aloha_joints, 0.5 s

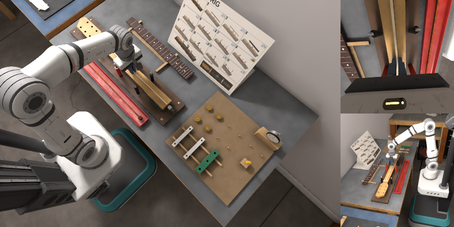R joints -15 5 118 0 57 105, 448 104 66, 0 0 -100, -100 0 0, 5. Torso joints 355. Camera 251 -363 891, 20 23 -95, 72 -70 -2
[-0.263, 0.088, 2.066, -0.003, 0.991, 1.833, 0.04, 0.355]

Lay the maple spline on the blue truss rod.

[-0.263, 0.082, 2.072, 0.002, 0.983, 1.831, 0.15, 0.355]
